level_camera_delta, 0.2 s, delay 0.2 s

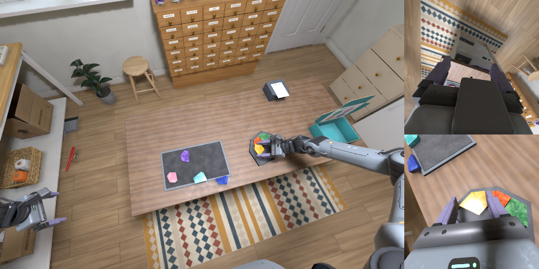R 322 839 282, -69 71 13, 18 0 98, 65. L -552 663 -9, 3 99 11, -52 -8 85, 94. Head -13 66. Camera 1757, 0 91 41, 100 0 0

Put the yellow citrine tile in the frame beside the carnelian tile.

R500502500500500500491 L500500500500500500500
